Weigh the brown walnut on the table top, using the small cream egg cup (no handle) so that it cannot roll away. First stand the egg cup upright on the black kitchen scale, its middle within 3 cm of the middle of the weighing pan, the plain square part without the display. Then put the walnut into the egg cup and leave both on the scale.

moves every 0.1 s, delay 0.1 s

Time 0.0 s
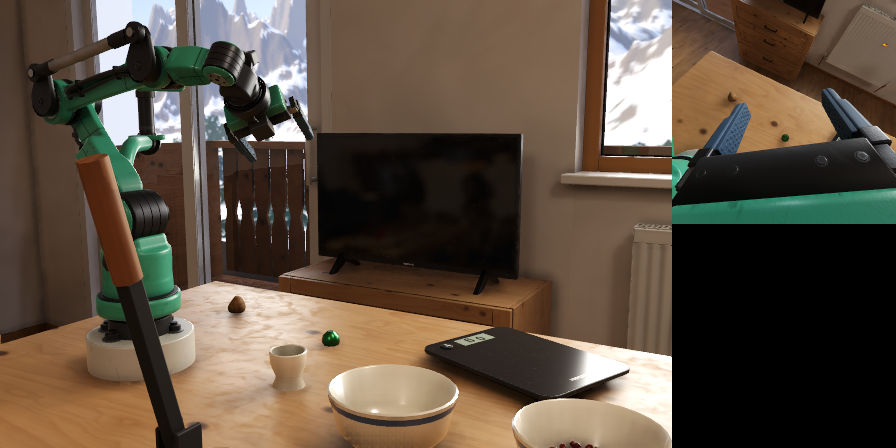C509 R483514493527554580593464492076

hold
R500504497500503501500
R501511492499507503500
R502517488498511508500
R502519487498515514500
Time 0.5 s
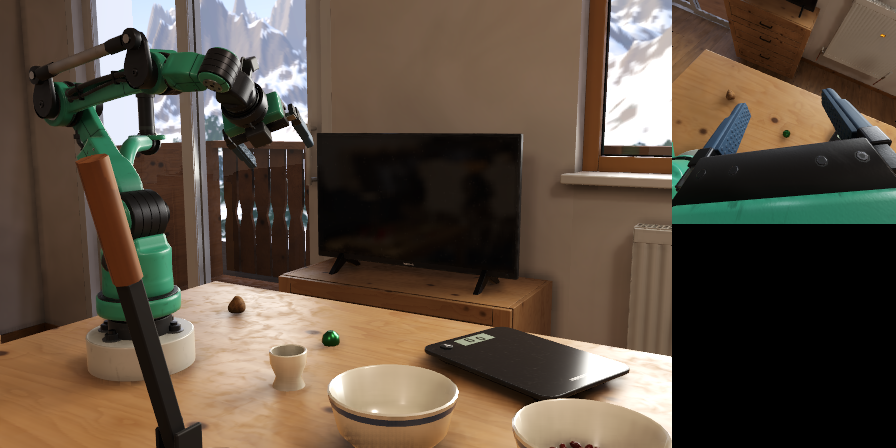C509 R483517491531555577594468485076

R501520486497518518500
R500520485496519519500
R500521485496520520500
R501521485496521520500
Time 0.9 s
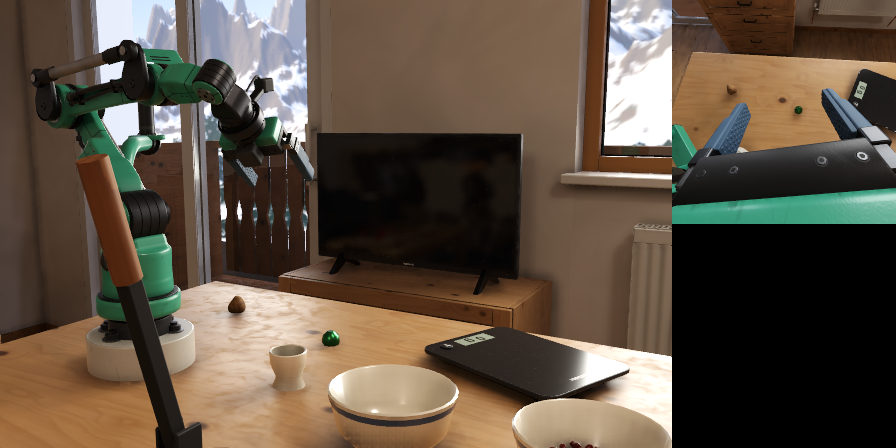C509 R483525485534566567593489464076

R501521485495521519500
R500521485495522517500
R500521484495522516500
R500522483494523516500
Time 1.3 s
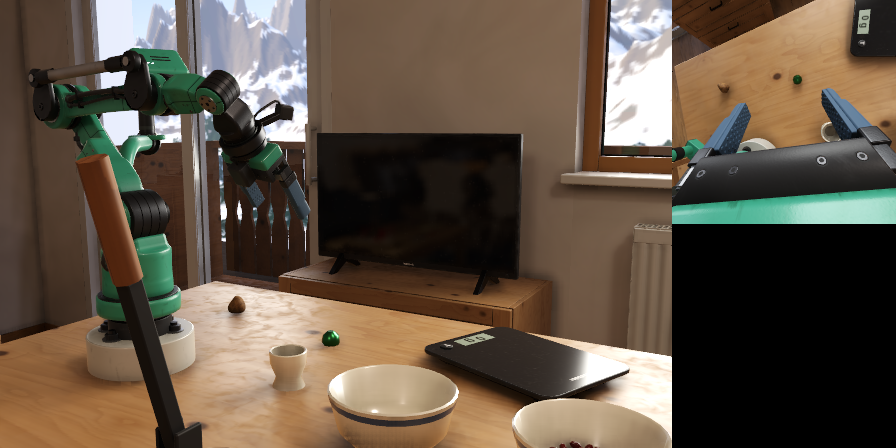C509 R483536478533580550573512433076

R501523483493524515500
R501523483493525513500
R500523483493525511500
R500524483493525509500
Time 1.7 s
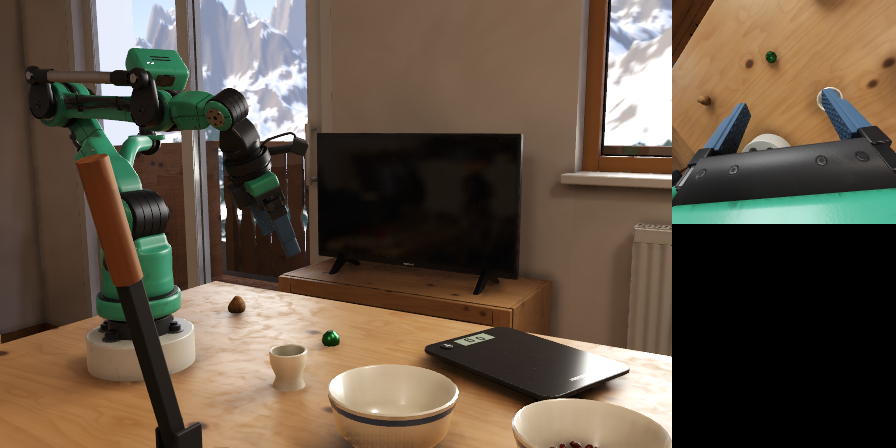C509 R484546470529591530540517410076

R501525482492526507500
R501525483491526505500
R501526483491526503500
R502527483492525501500
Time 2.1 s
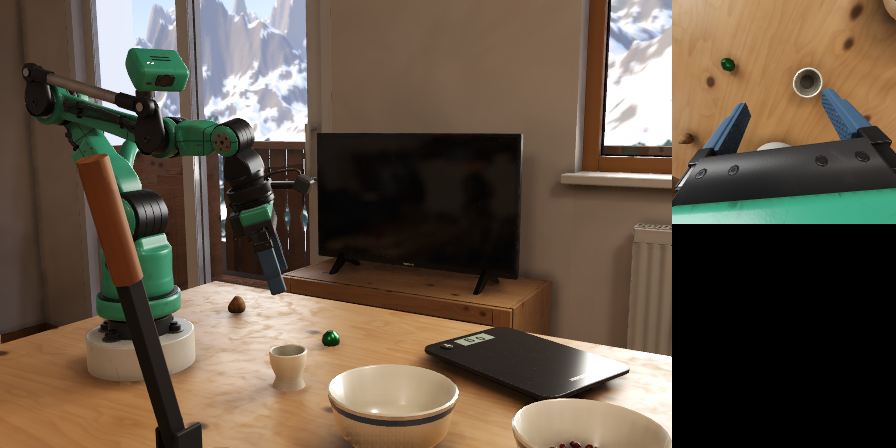C509 R484557463527596507501507400076

R503526486494519500500
R502521492497511500500
R501512497
R501505499499501500500
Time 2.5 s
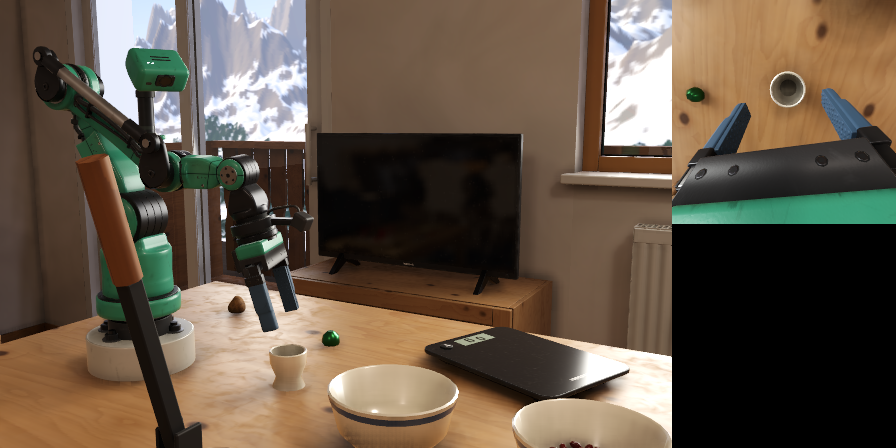C509 R485567458527596494477500403076

hold
hold
R500501500
R501508499
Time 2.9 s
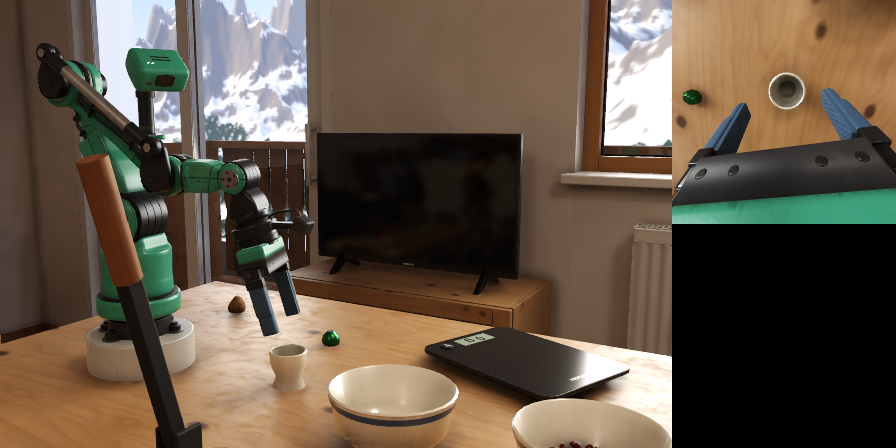C509 R485568458527596493477500403076

R503516498
R504522498501501500500
R504524498
R503521498
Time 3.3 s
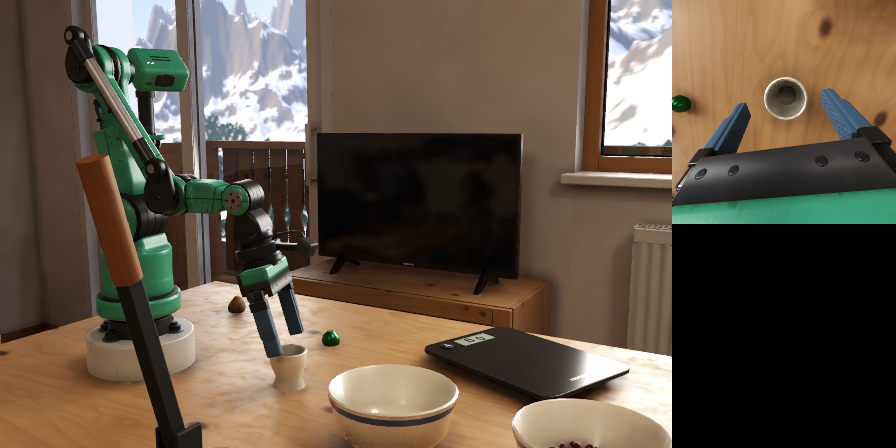C509 R486576457527596494476500403076

R502515499
R501509499
hold
hold
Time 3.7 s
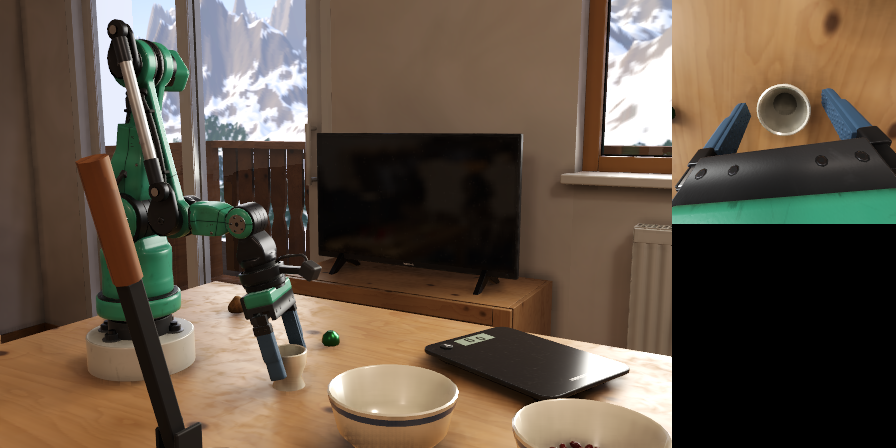C509 R487581456527596494476501403076

hold
R501500500500500500460
R501500500500500500460
R500500500500500500460
hold
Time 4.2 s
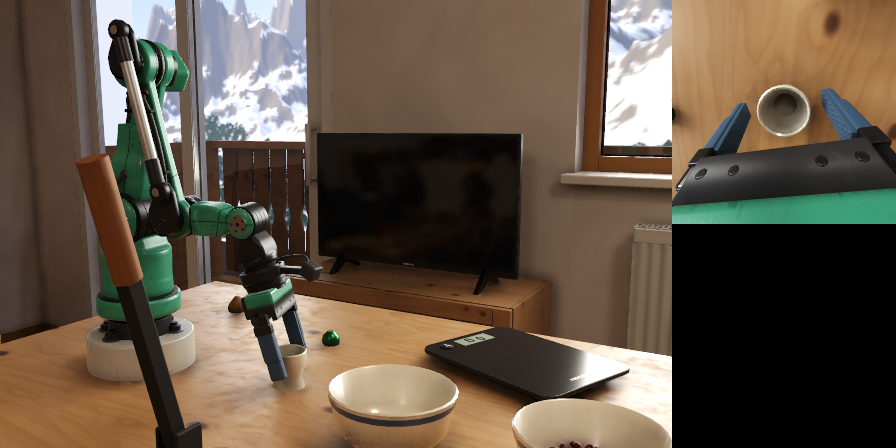C509 R487581456527596494476501403076

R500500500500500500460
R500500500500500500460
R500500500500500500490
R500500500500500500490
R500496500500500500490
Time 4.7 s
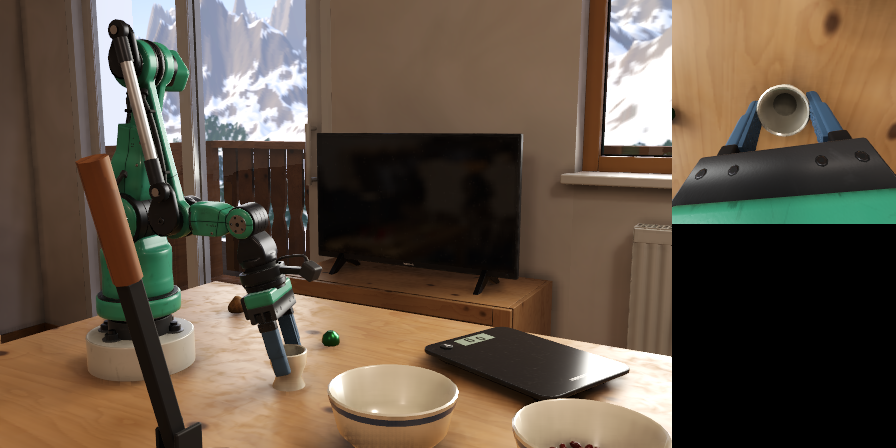C509 R487581456527596494476501403045

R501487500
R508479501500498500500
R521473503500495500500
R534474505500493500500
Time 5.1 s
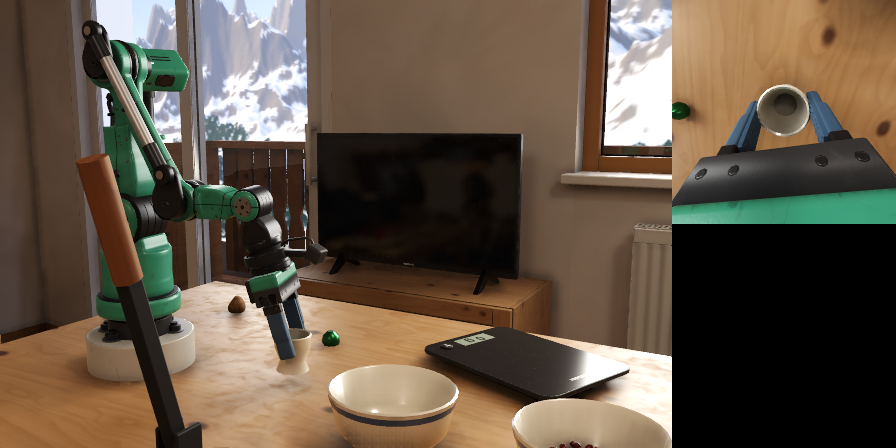C509 R490575456527596495478501402046

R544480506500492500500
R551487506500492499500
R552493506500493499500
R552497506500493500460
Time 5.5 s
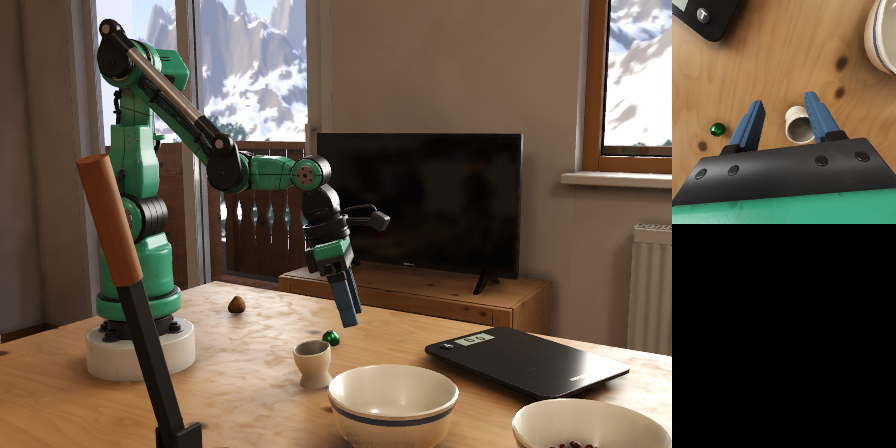C509 R510567459527596498490500401035

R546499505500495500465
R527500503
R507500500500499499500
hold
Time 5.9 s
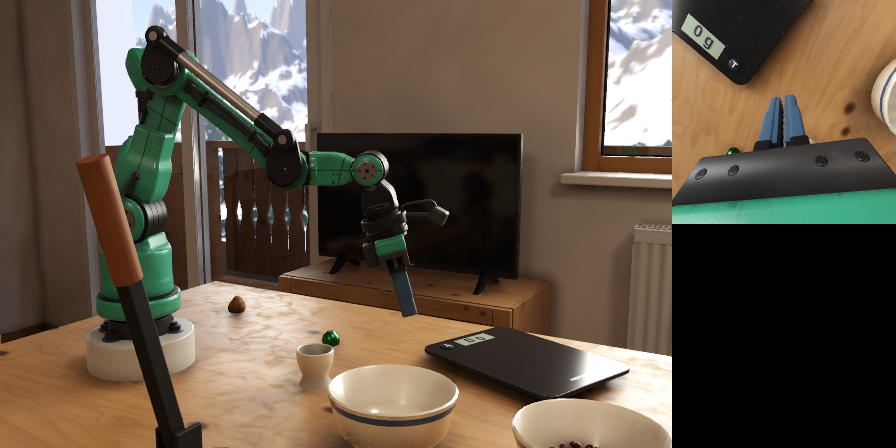C509 R525566461527596499496500400000

hold
R490501499500500500540
R478503498500500499540
R465504496500500497540
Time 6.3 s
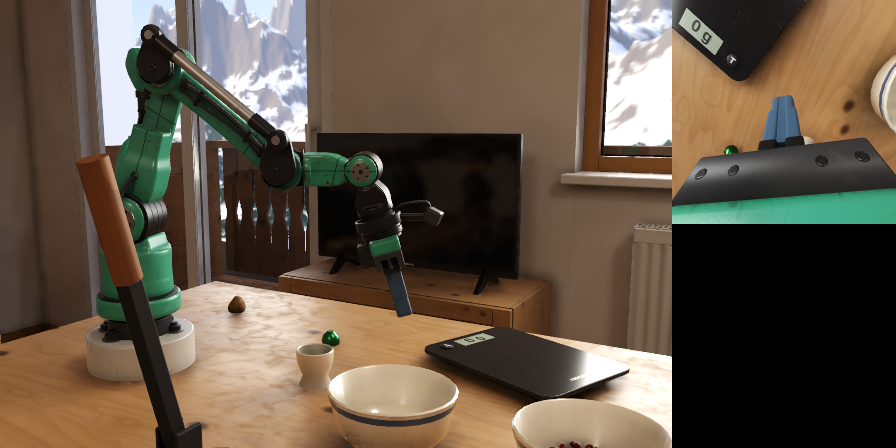C509 R522566460527596499496500400000

R455505495500499496540
R451507494500500495540
R453507494500501495540
R463506496499502497500
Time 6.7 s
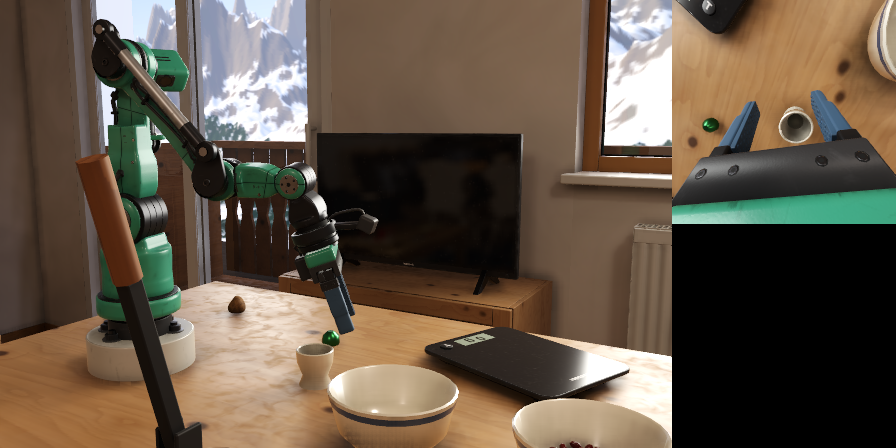C509 R503569458534594499496501400065

R476505498499503499500
R487503498
hold
hold
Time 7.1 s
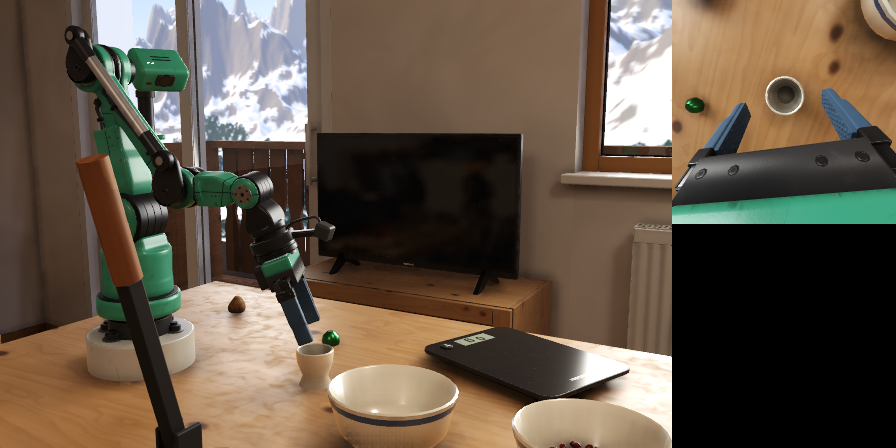C509 R493570457536593497493500400076

hold
R502507500
R503514500500500501500
R504518500
R504519500501500502500
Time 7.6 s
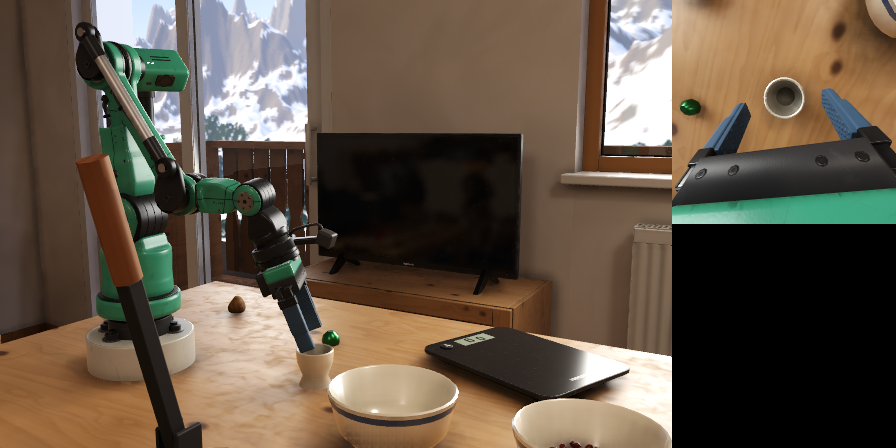C509 R494573457535593497493500400076

R504517500
R503513500
R501506500
R500502500
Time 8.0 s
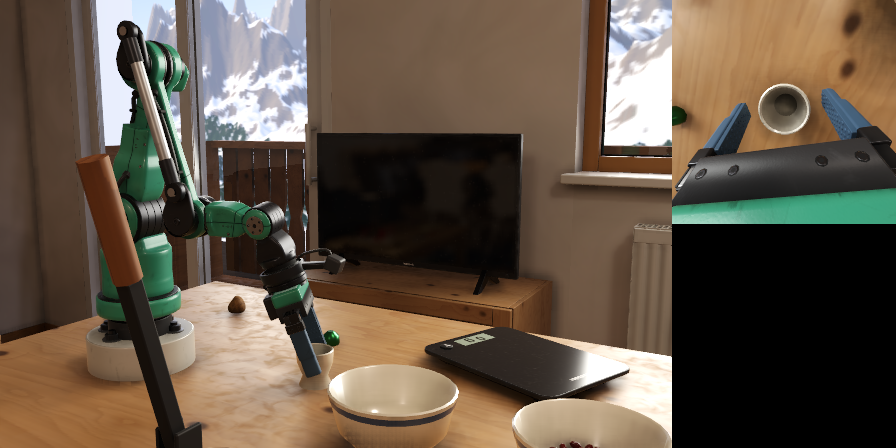C509 R496581457534594498493500400076

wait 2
R500500500500500500460
R500500500500500500460
R500500500500500500460
hold
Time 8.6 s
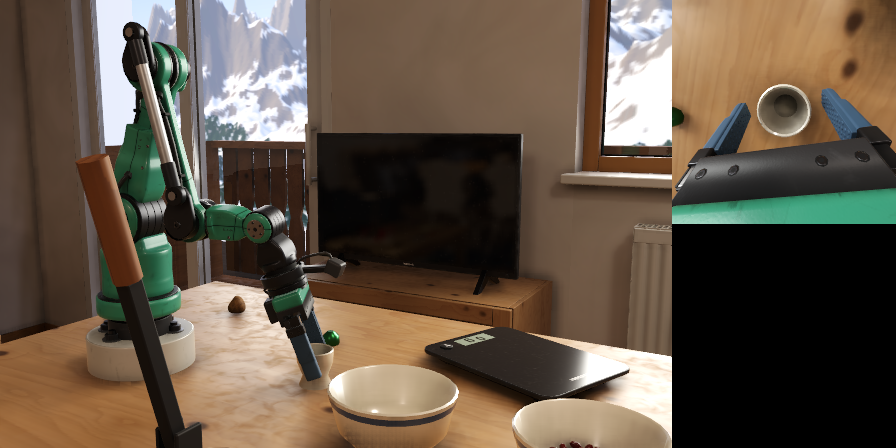C509 R496581457534594498493500400076

R500500500500500500460
R500500500500500500460
R500498500500500500490
R501490500500500500490
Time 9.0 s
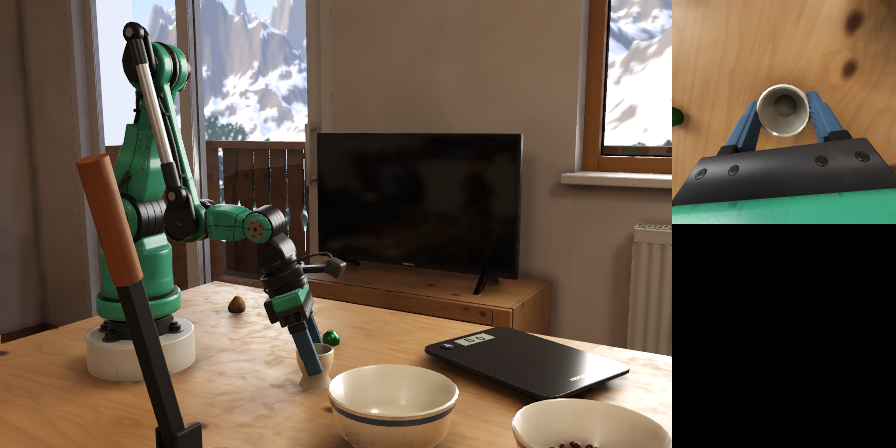C509 R496581457534594498493500400046

R504482501500499500490
R516475502500497500500
R530472503500496500500
R542477505500496500500
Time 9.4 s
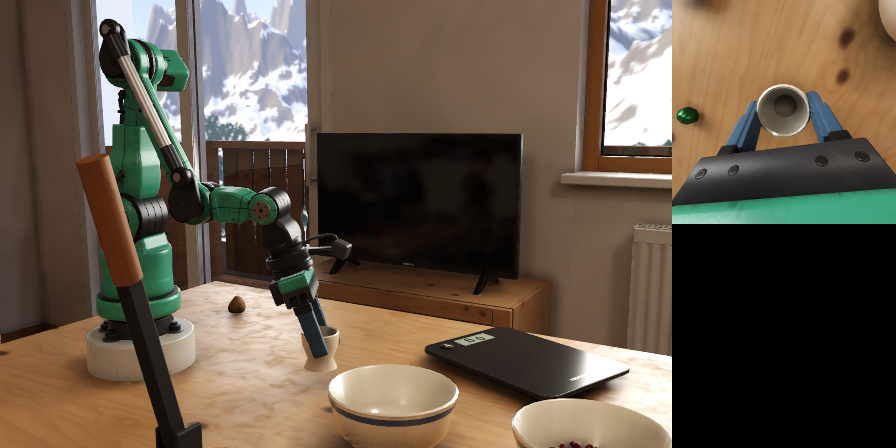C509 R498576457534594499495500400046

R550484506500496500500
R552491505500496499500
R554495505500497499500
R555498505500498499500
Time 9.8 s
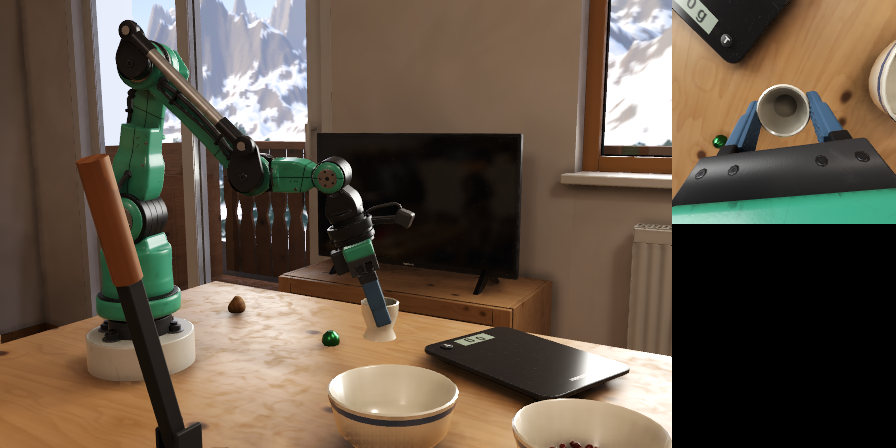C509 R519566460533594501502500400046

R554501505
R554503505
R554504505
R554508505
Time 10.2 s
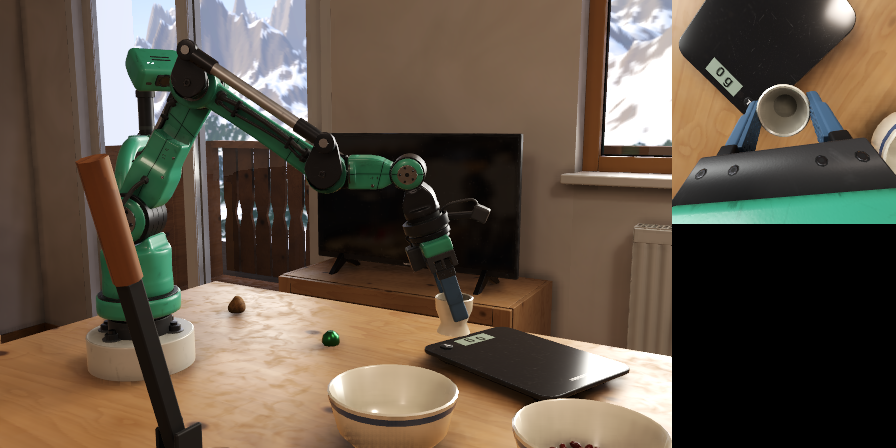C509 R543566462533594502503500400046

R549513505
R537518504
R524521502
R512518500
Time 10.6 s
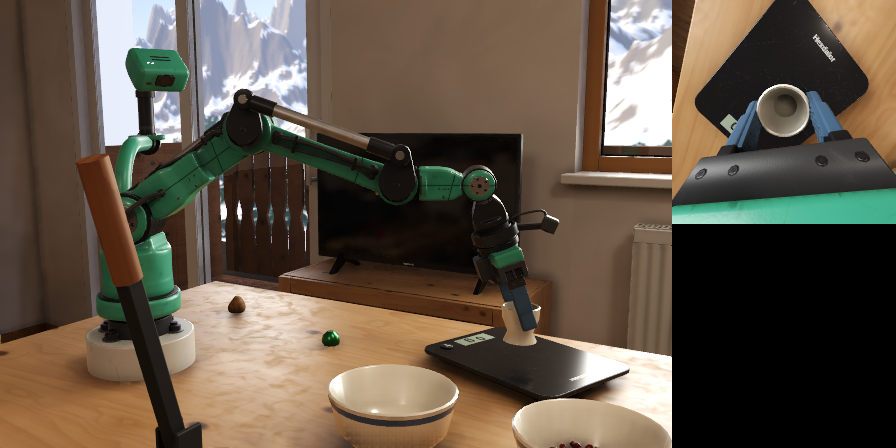C509 R563571464533594501503500400046

R504513500
R501507500
hold
hold
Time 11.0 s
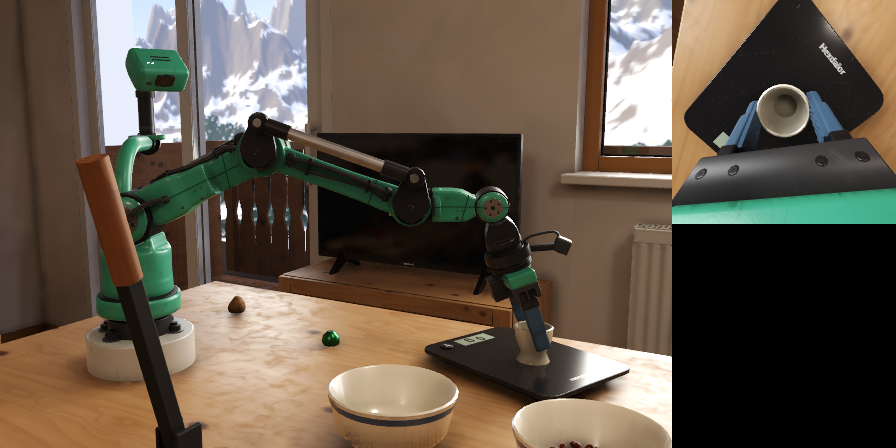C509 R567577464534594501503500400046

R500501500500500500522
hold
hold
hold
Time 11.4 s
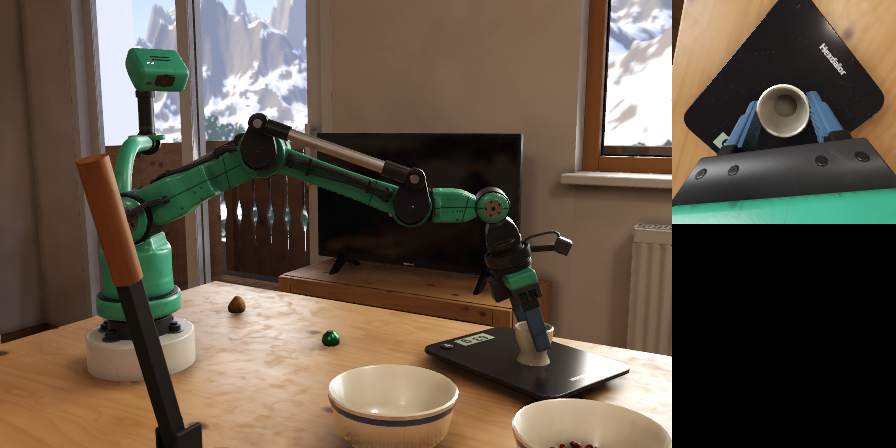C509 R567577464534594502503500400054

hold
hold
R498491499
R494482500500499500500
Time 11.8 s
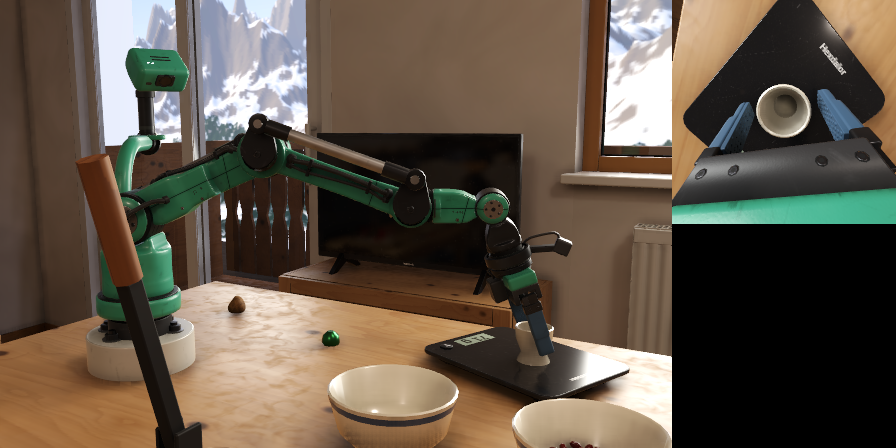C509 R567577464534594502503500400068

R485475506
R475471513500498500500
R464478520500496501500
R457487526500494502500
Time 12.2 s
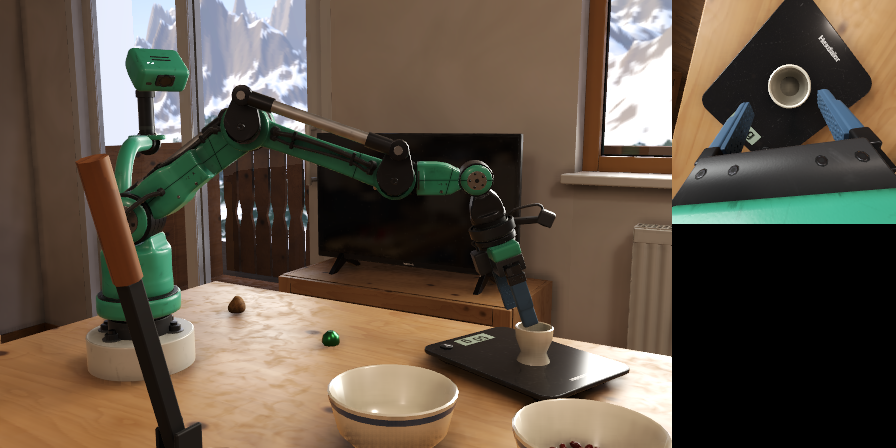C509 R560567467534594502505500400068

R454494529500493502500
R453497530500492502500
R453499531499491502500
R453501531499490502500
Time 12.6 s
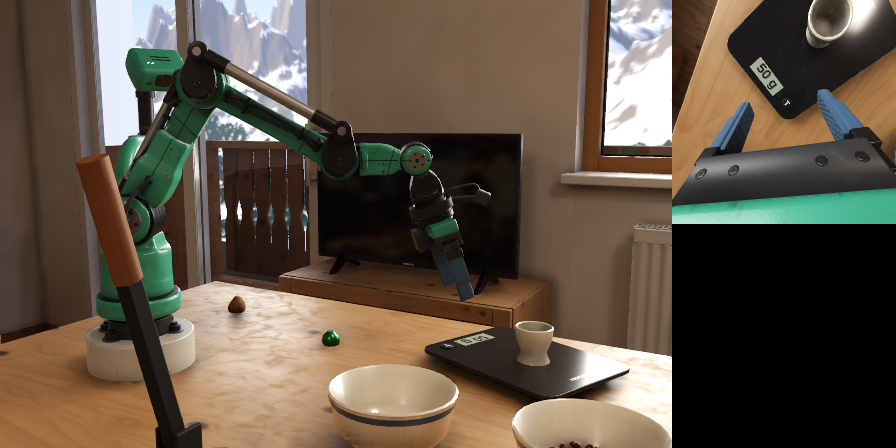C509 R541563479532595505515500401068

R454501530500489502500
R454501531500488503500
R454502531500487503500
R453502531499486502500
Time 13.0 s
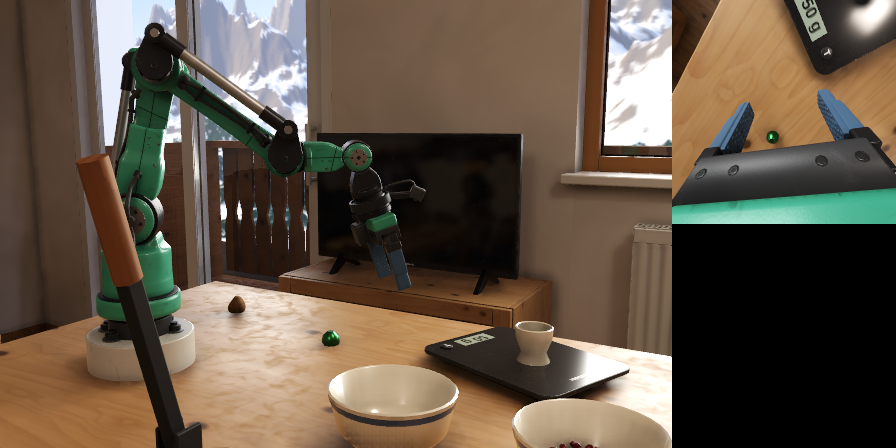C509 R520563493528596509531500405068

R454501530499484502500
R454501531499482502500
R455501530500481502500
R458501528500481502500
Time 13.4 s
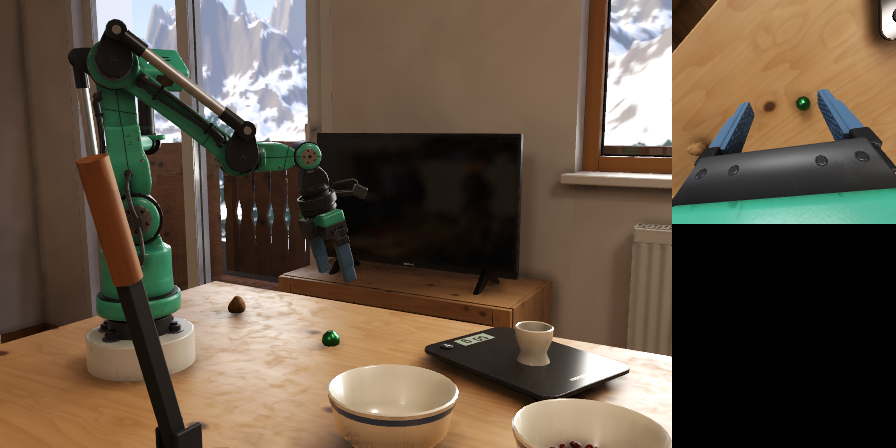C509 R499564506523596513553499415068

R460501527499481502500
R462501525499481502500
R465501524499481501500
R466502523499481501500
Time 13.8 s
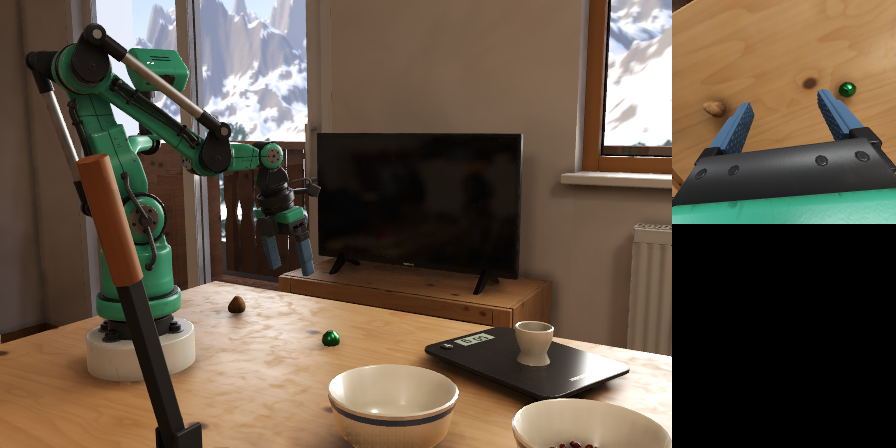C509 R482564518517597518574500433068

R467503523500481501500
R468504522500481501500
R469507522499482501500
R473509520499484501500
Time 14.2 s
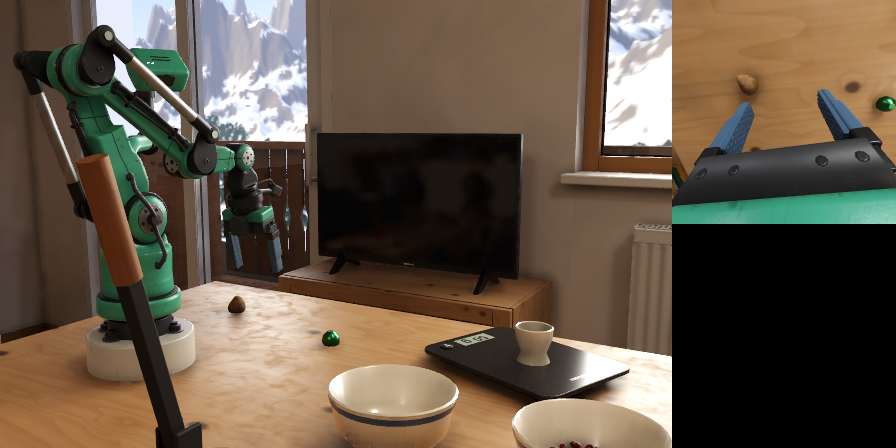C509 R467566528511597521590499457068

R482510515500488501500
R489510510501493501500
R495506504
R499502501500499500500
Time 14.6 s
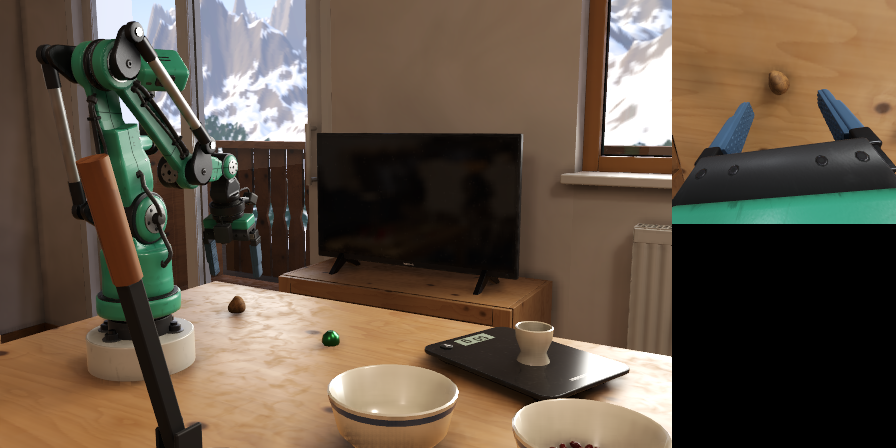C509 R458570534506597522596500474068

hold
hold
R500509503
R500518505
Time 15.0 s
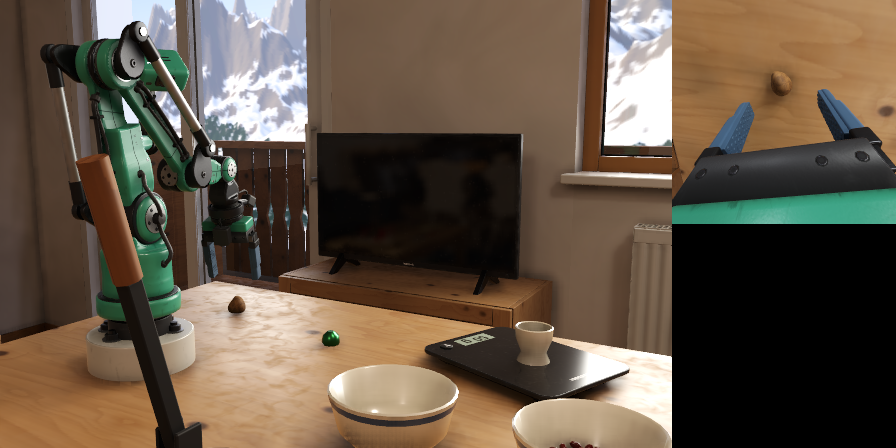C509 R458571534506597522597500475068

R500523507501499500500
R500525507
R500522506501499500500
R500515504
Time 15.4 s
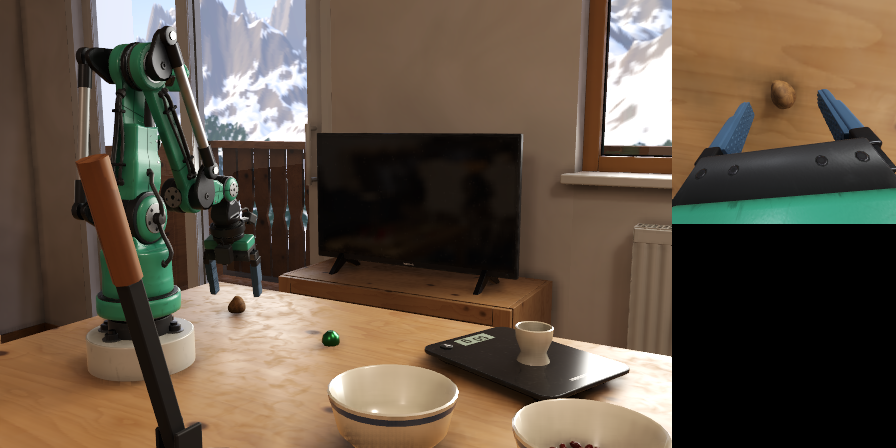C509 R458580537506597523597500475068

R500508502
hold
hold
hold
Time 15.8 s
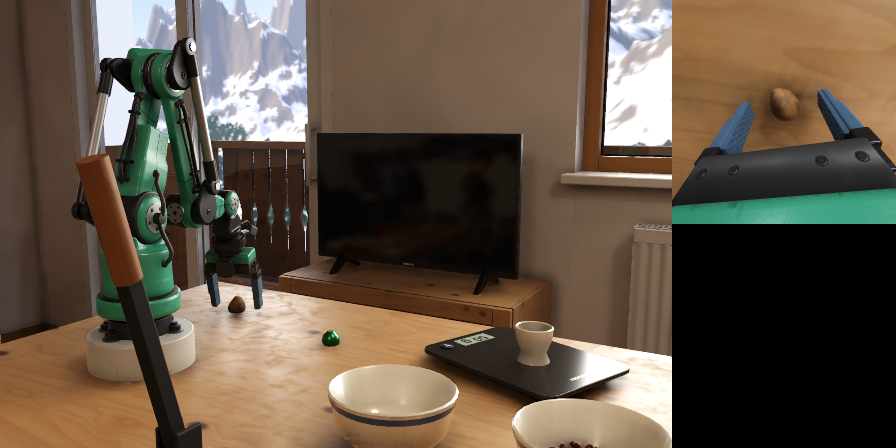C509 R458584538506597523597500476068

R500500500500500500460
R500500500500500500460
R500500500500500500460
hold
R500500500500500500460
R500500500500500500460
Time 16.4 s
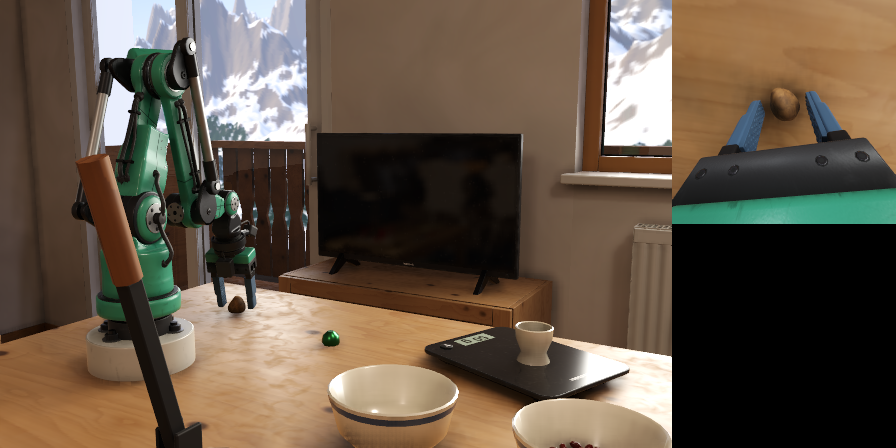C509 R458584538506597523597500476034

R500500500500500500490
R500500500500500500490
R500495500500500500490
R501487499500501500500
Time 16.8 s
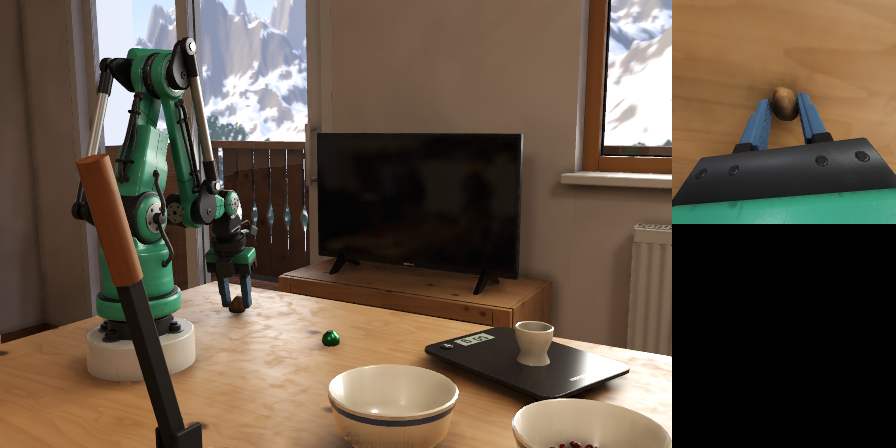C509 R458584538506597523597500476027

R508479495500504500500
R518472488501510500500
R527472482501515499500
R532479479501517499500
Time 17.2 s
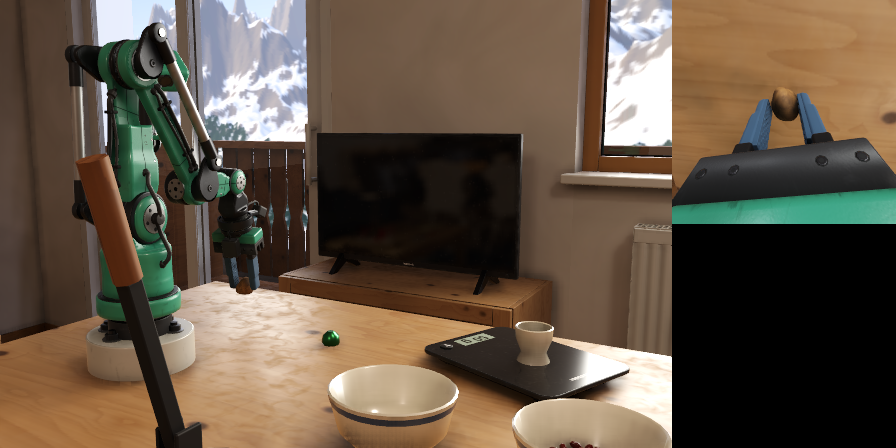C509 R464574534508597523594501466027

R534486478502518499500
R535490477502519498500
R536493476501519498500
R537494475501520498500
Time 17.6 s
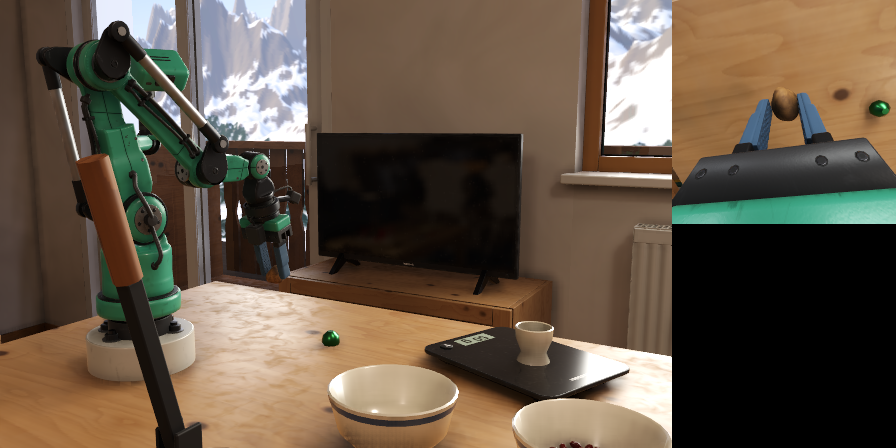C509 R479568524516596522581501441027

R539495475501520498500
R540496474501519498500
R543496471501519498500
R545496470501519498500
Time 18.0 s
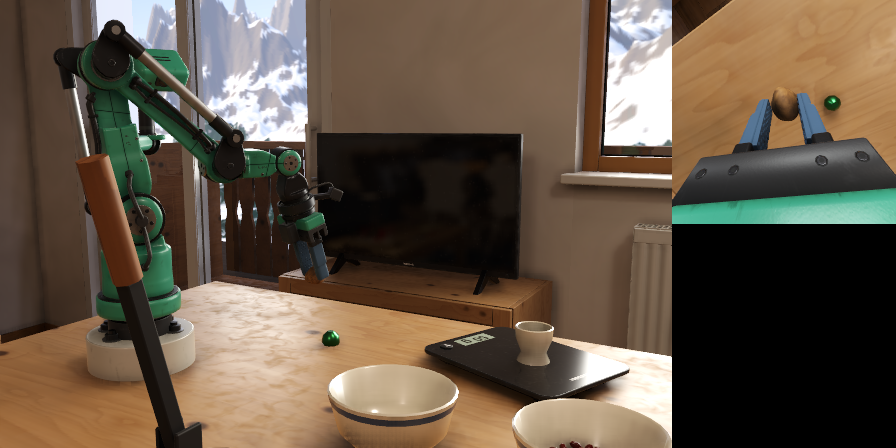C509 R496566513524595519561500420027

R547496468501518498500
R548496468501517497500
R548496468500515497500
R548497468500514497500
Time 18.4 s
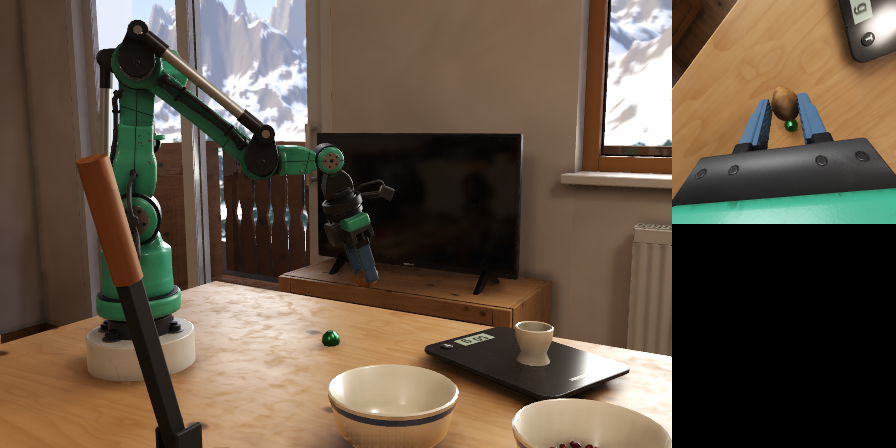C509 R516564499531594513538501407027

R548497468501513497500
R547496468501511497500
R547496468500510497500
R547497469500509497500
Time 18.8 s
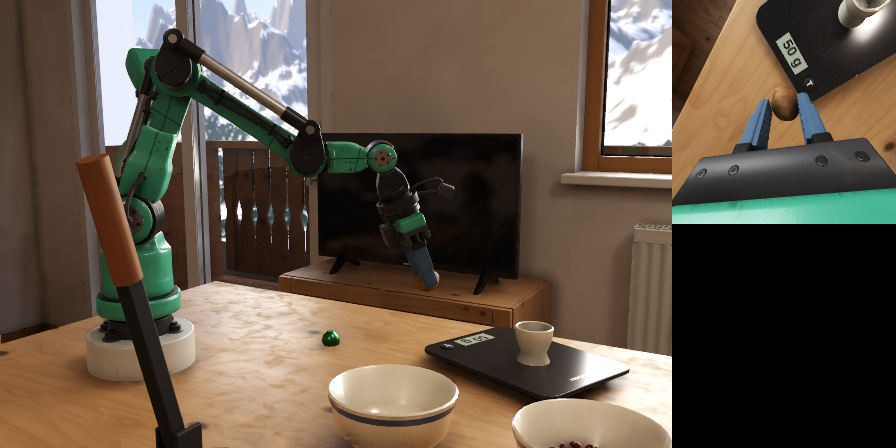C509 R536562485536593508521501402027

R548499468500509497500
R547502468500508497500
R544507470500507498500
R538512475499505498500
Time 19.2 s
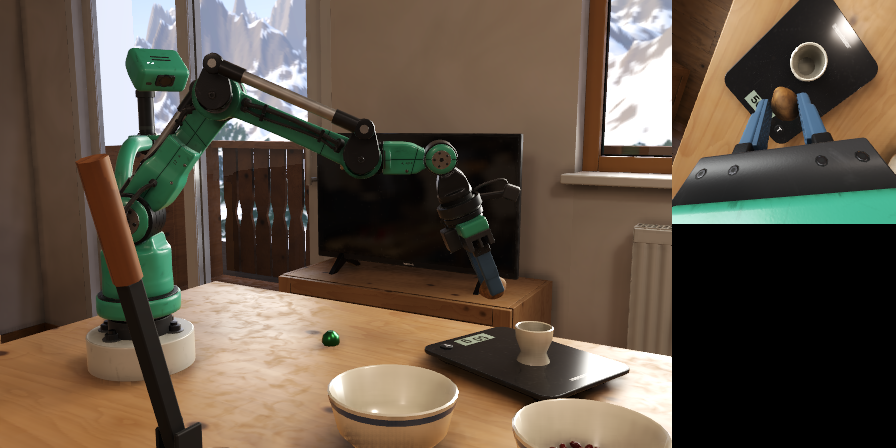C509 R556561471539592504508501400027

R527515482499504499500
R513515491500502499500
R504511498
hold
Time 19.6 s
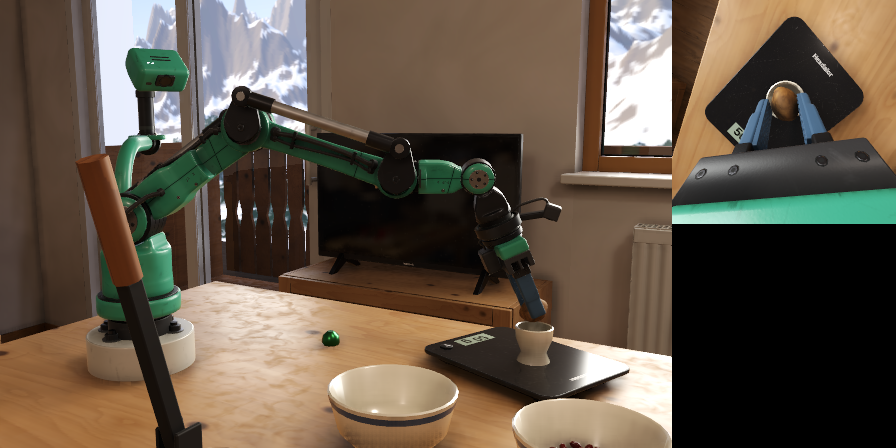C509 R565567464541591501503500400027

hold
hold
R500506501
R500510501500500500512
R500507500
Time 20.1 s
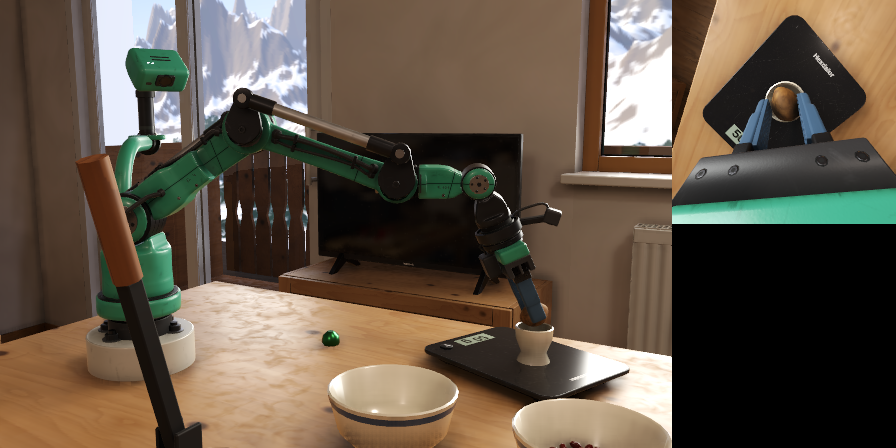C509 R566569464541591501504500400027

R500502500
hold
R499499500500500500537
R497492500
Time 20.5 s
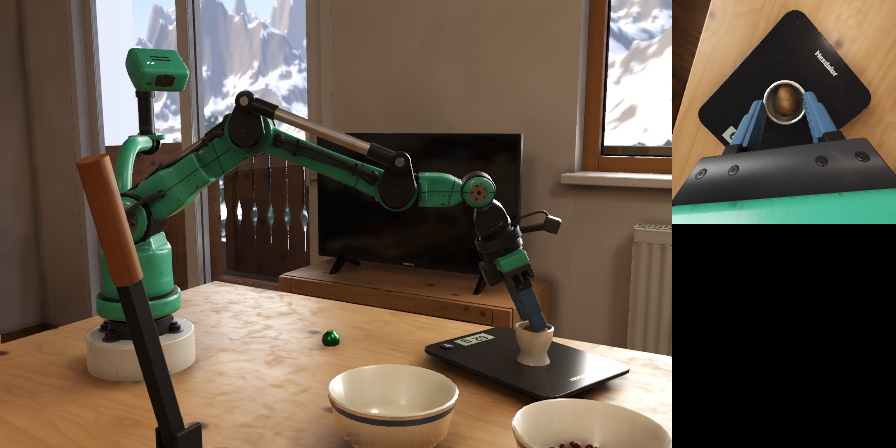C509 R566570465541591501504500400039

R494482501500500499500
R491473501500500494500
R489466502501500488500
R489464501501500485500
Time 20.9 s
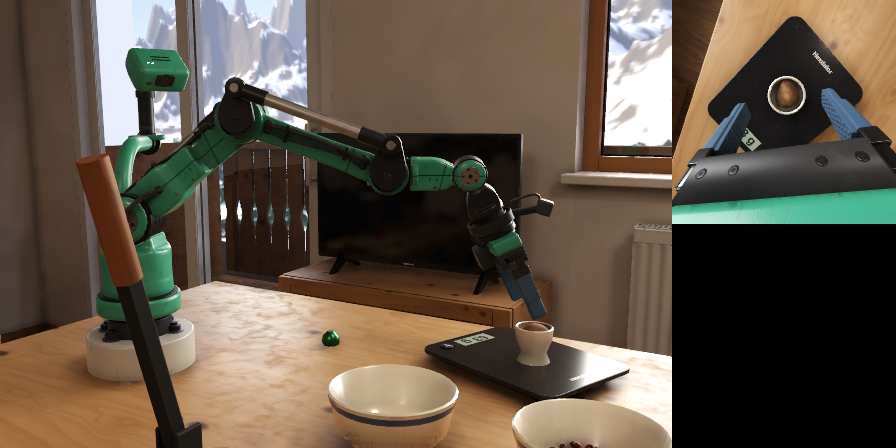C509 R563563465545590501504500400076

R490466501500500485500
R491473501500500488500
R494481501500500493500
R497490501
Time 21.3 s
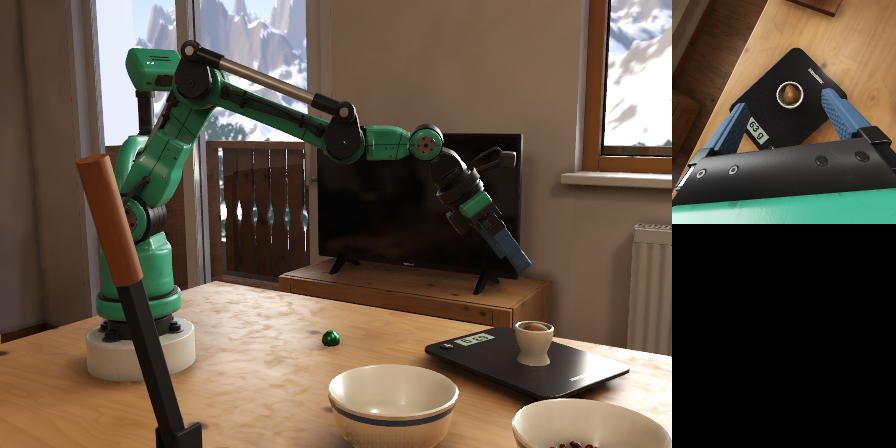C509 R558549465562578502503500400076

hold
hold
hold
hold
